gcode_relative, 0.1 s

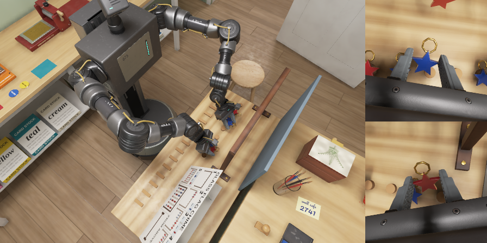R 662 -84 80, 51 20 -83, 33 -94 -3, 44. L 657 99 69, 56 -8 -83, -14 -99 0, 44. Base. Camera 767 -461 1143, -28 35 -90, 80 59 -2

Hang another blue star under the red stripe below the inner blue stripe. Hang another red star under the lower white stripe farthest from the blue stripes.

T1 G91 G1 X11.4 Y9.3 Z4.7 A0.8 B-3.6 C-0.3 S34.5
T2 G91 G1 X7.1 Y6.5 Z4.8 A-0.7 B-3.9 C-0.5 S38.0
